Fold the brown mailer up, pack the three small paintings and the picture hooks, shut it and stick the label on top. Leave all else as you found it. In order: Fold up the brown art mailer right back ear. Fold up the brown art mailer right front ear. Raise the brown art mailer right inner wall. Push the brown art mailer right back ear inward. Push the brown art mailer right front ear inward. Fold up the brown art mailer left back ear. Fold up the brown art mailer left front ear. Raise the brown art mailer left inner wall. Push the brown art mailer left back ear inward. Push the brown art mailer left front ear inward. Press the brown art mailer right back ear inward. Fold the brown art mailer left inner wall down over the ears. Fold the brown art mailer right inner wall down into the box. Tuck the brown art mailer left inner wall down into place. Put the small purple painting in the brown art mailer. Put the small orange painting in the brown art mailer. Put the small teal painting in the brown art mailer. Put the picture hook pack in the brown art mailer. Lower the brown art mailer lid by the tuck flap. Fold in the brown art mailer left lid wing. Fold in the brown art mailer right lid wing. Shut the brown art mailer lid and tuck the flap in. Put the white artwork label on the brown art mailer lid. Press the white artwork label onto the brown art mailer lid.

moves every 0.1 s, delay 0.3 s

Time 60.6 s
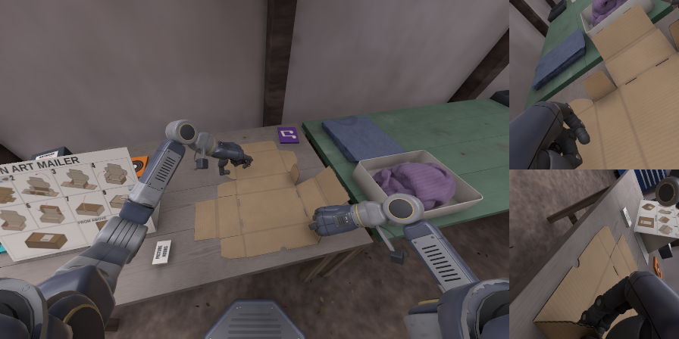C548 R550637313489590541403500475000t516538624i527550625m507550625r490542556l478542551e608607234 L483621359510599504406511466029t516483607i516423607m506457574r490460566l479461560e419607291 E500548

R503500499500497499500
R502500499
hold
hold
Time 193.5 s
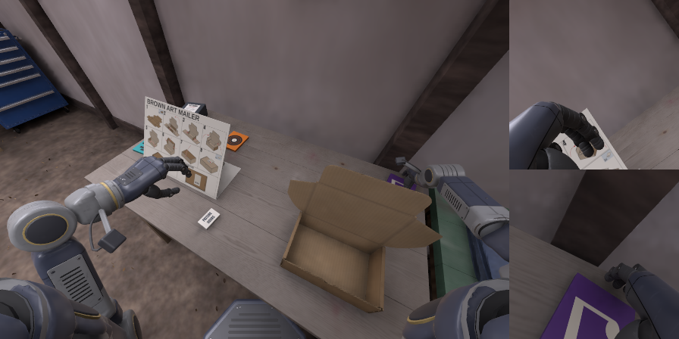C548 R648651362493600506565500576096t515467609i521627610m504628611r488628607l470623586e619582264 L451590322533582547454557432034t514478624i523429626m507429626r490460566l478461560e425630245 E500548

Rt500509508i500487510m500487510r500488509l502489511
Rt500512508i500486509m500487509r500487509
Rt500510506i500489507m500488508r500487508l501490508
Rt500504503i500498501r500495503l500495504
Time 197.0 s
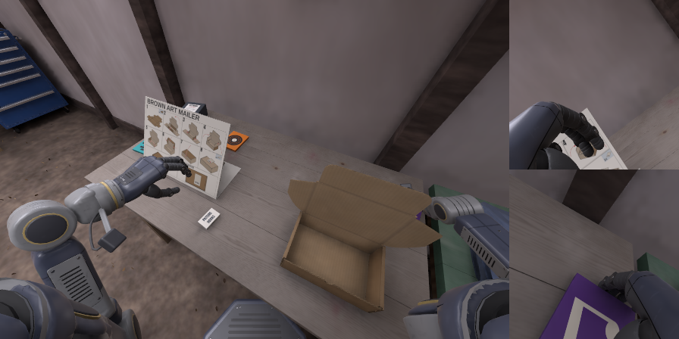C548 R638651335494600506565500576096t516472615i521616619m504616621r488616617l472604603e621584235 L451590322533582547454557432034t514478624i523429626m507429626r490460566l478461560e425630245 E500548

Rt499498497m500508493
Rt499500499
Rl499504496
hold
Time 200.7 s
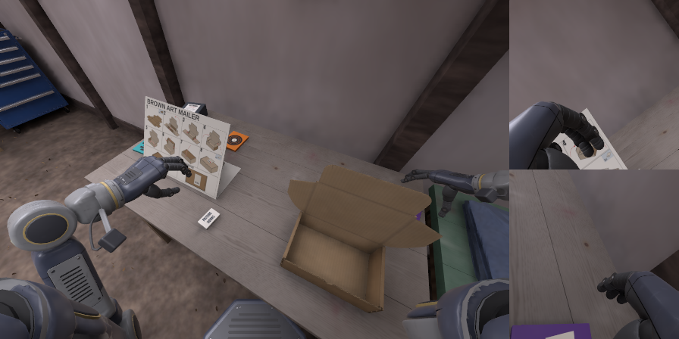C548 R637624335491600502460495592096t515478617i521613621m504613621r488614617l472611597e624577239 L451590322533582547454557432034t514478624i523429626m507429626r490460566l478461560e425630245 E500548

R499522499500487499500t501500500i500501500m500501500
R500527499500495500500t500498499
R500522499i500504498
R499514499
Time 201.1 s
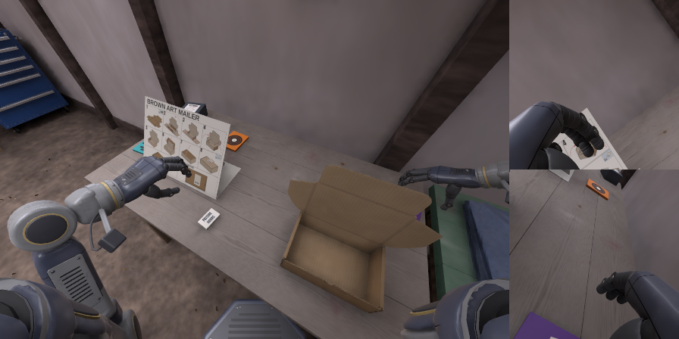C548 R636625335492600501425493566096t515485620i521609622m504611622r488614617l472611597e624574254 L451590322533582547454557432034t514478624i523429626m507429626r490460566l478461560e425630245 E500548

R499506499500500499500
R499500499
hold
hold
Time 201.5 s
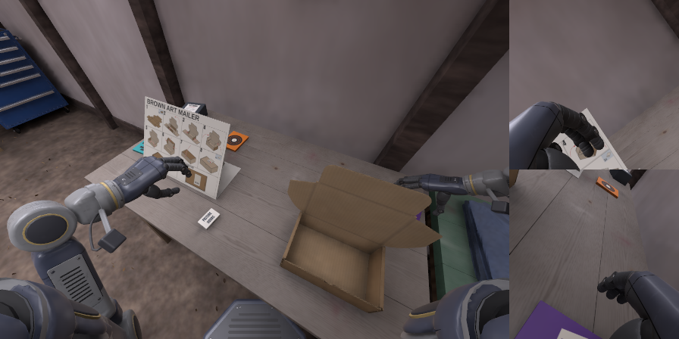C548 R636634335491600500424493565096t515481619i521613620m504613621r488614617l472611597e622578257 L451590322533582547454557432034t514478624i523429626m507429626r490460566l478461560e425630245 E500548

hold
R499505499
R499513499
R498521499
R498526499
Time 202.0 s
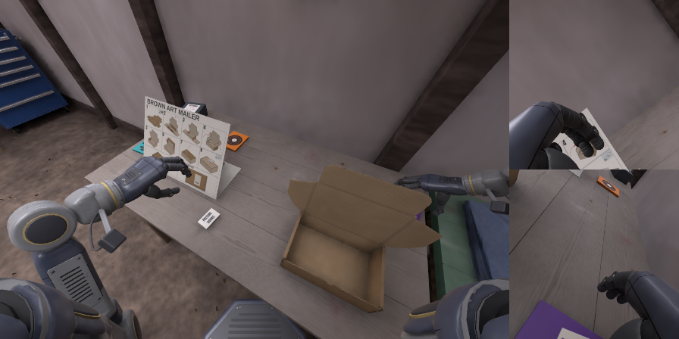C548 R636634335492600500424494565096t515481619i521613620m504613621r488614617l472611597e622578257 L451590322533582547454557432034t514478624i523429626m507429626r490460566l478461560e425630245 E500548

R498525499e496508506
R499522499
R499515499
R499509499
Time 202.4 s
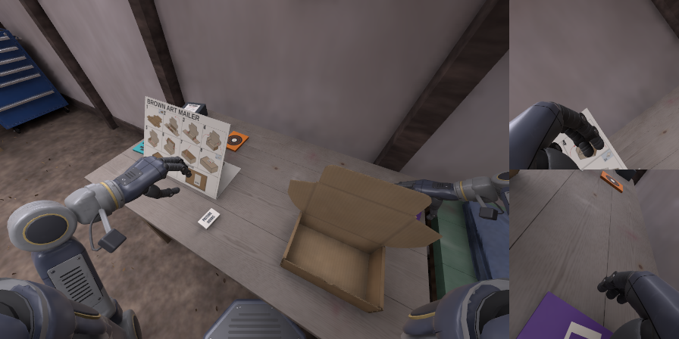C548 R636643335492600500424494565096t515481619i521613620m504613621r488614617l472611597e620582259 L451590322533582547454557432034t514478624i523429626m507429626r490460566l478461560e425630245 E500548

R499503499
hold
hold
hold
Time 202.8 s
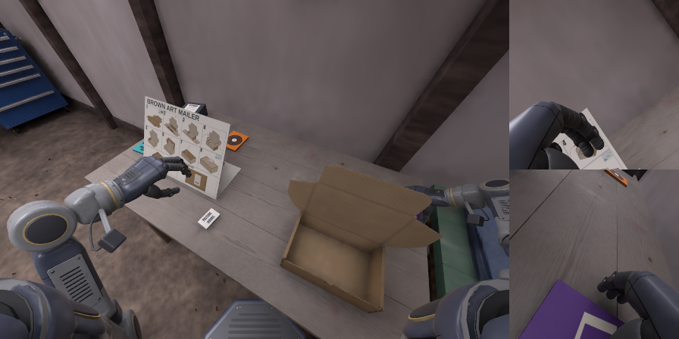C548 R636650335492600500424494565096t515481619i521613620m504613621r488614617l472611597e619585260 L451590322533582547454557432034t514478624i523429626m507429626r490460566l478461560e425630245 E500548

Ri500488504m500489502r500488504
Ri501488504m500488502r499488504
Ri502488504m499488502r499488503
Ri501488502m499490501r500488502
Ri500488502m499491502r500488502
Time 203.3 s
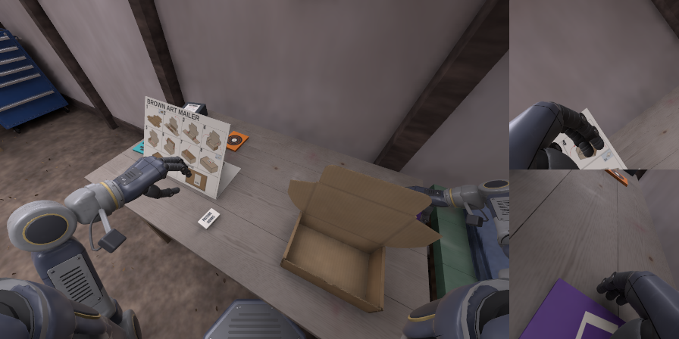C548 R636650335492600500424494565096t515481619i521611621m504611622r488612618l472611597e619585261 L451590322533582547454557432034t514478624i523429626m507429626r490460566l478461560e425630245 E500548

Ri499488501m500492501r500489501
Ri500488501m500492502r500493500
Ri500488500m500492501r500494499
Ri500488500m500492501r501494499
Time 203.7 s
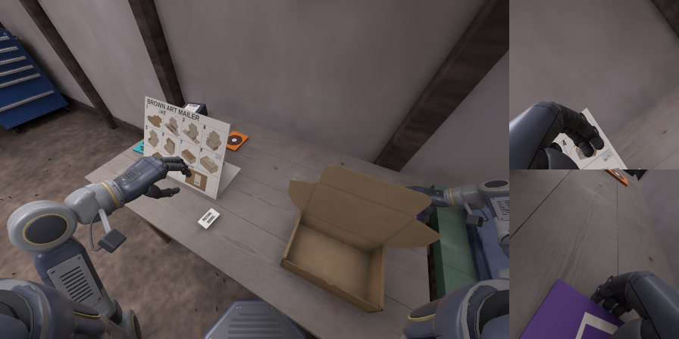C548 R636650335492600500424494565096t515480619i522593625m503595625r487593623l472611597e619585261 L451590322533582547454557432034t514478624i523429626m507429626r490460566l478461560e425630245 E500548

Ri499488500m501491501r501493499
Ri499488500m501491500r501492499
Rm501490500r500492499
Rt498505502m501492499
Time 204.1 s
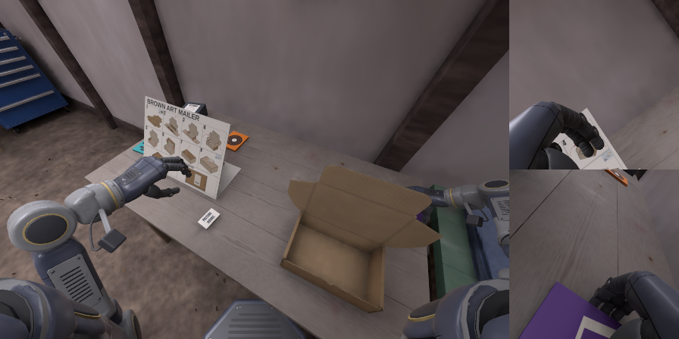C548 R636650335492600500424494565096t516477617i522587626m503588626r488588622l472611597e619585261 L451590322533582547454557432034t514478624i523429626m507429626r490460566l478461560e425630245 E500548

R500496499
R500491499
R499480499
R498470499
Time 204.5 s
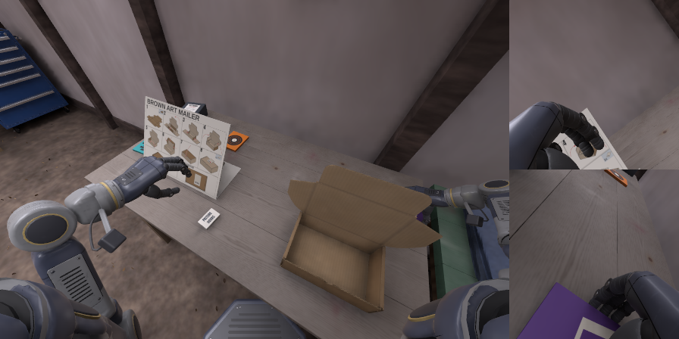C548 R636650335492600500424494565095t517475617i522585626m504585626r488585621l472611597e619585261 L451590322533582547454557432034t514478624i523429626m507429626r490460566l478461560e425630245 E500548

R493459500e508484489
R486453501500499500500e508481487
R476452501500498500500e507483486
R467453503500497500500e506484489
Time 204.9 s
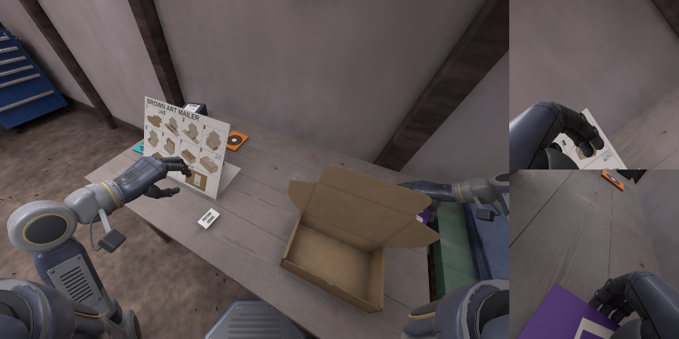C548 R635640335492600500424494565095t517475617i522585626m504585626r488585621l472611597e620582258 L451590322533582547454557432034t514478624i523429626m507429626r490460566l478461560e425630245 E500548

R462455503500496501500e505484494
R461456503500496501500e504483497
R461456504500496500500
R460456504500496500500
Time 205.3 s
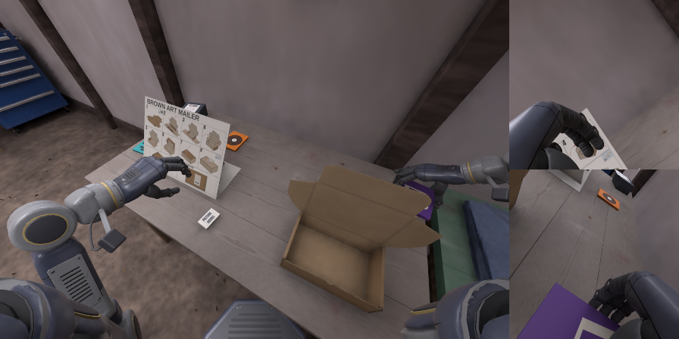C548 R624620336492600500422494562095t517475617i522585626m504585626r488584621l472611597e624575252 L451590322533582547454557432034t514478624i523429626m507429626r490460566l478461560e425630245 E500548

R459456503500496500500
R460456503500496501500e501478509
R460457504500496501500 Le500500500
R460457504500497500500
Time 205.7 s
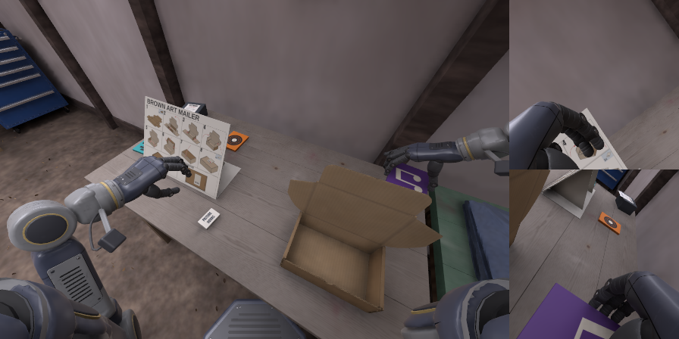C548 R607601338492600499418494557095t517475617i522585626m504585626r488584621l472611597e625567252 L451590322533582547454557432034t514478624i523429626m507429626r490460566l478461560e425630245 E500548

R460457503500497500500
R460459500500496500500
R458464494500496500500e496480511
R456470487500496501500e497482505
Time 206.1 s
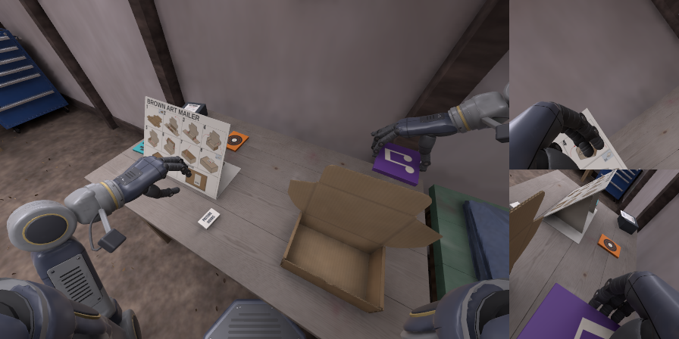C548 R590583340493600499415494553095t517475617i522585626m504585626r488584621l472611597e625557256 L451590322533582547454557432034t514478624i523429626m507429626r490460566l478461560e425630245 E500548

R454477478501496501500e498486501
R453482472501496500500e499488497
R454486470500497500500e499490498
R458488473500497501500e498496504
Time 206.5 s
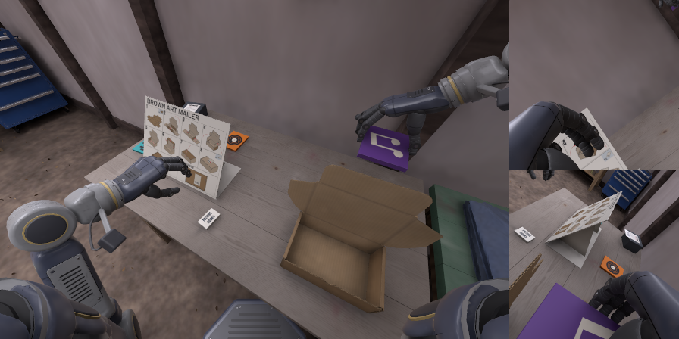C548 R572568337492600498412494547095t517475617i522585626m504585626r488584621l472611597e624549261 L451590322533582547454557432034t514478624i523429626m507429626r490460566l478461560e425630245 E500548

R468490480500497501500e499504508
R479493486e498503509
R490497493
R497499497
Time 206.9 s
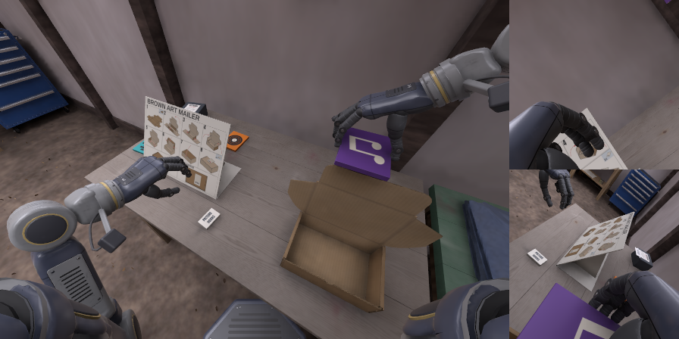C548 R553562325492600499410494543095t517475617i522585626m504585626r488584621l472611597e623545261 L451590322533582547454557432034t514478624i523429626m507429626r490460566l478461560e425630245 E500548

hold
hold
hold
Re499510508
Re498521515
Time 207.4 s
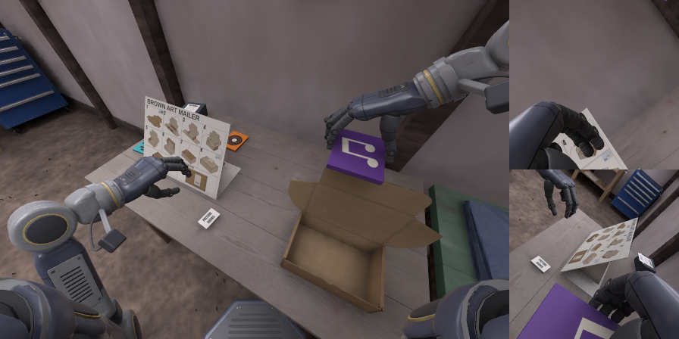C548 R549562323492600498410493542095t517475617i522585626m504585626r488584621l472611597e623546262 L451590322533582547454557432034t514478624i523429626m507429626r490460566l478461560e425630245 E500548

Re496525519
Re496518515
hold
hold
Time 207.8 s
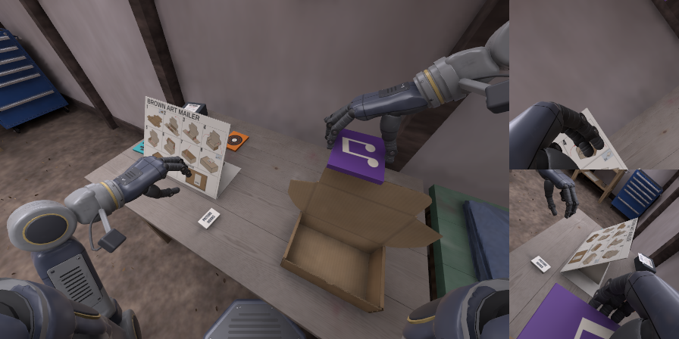C548 R549561323492600498410493542095t517475617i522585626m504585626r488584621l472611597e623550265 L451590322533582547454557432034t514478624i523429626m507429626r490460566l478461560e425630245 E500548

hold
hold
hold
B498499498
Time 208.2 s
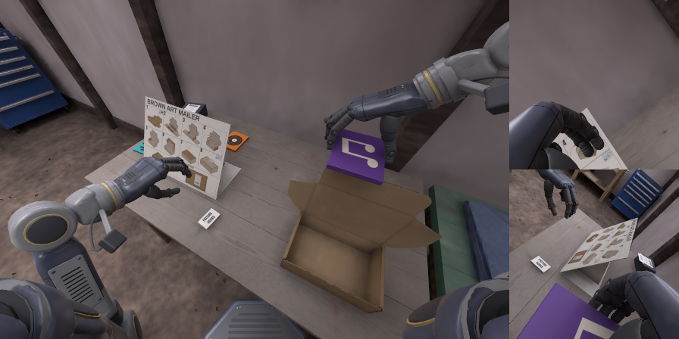C548 R549562323492600498410493542095t517475617i522585626m504585626r488584621l472611597e622555269 L451590322533582547454557432034t514478624i523429626m507429626r490460566l478461560e426630245 E500548

B489497490
B475493478
B461490466
B451487458
B445486453
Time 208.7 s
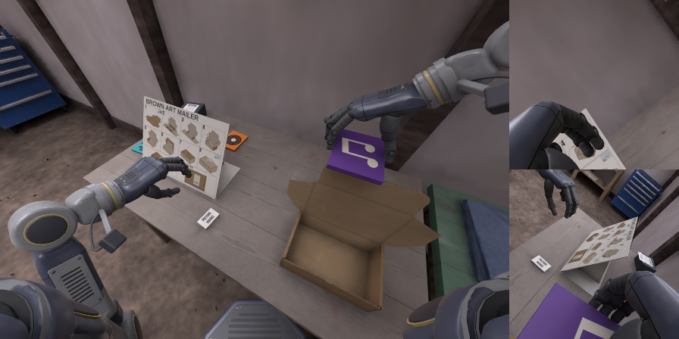C548 R549562322492600498410494542095t517475617i522585626m504585626r488584621l472611597e622555267 L451591322533582547454557432034t514478624i523429626m507429626r490460566l478461560e426630243 E500548

B444486451
B448487453
B455489460
B466491470
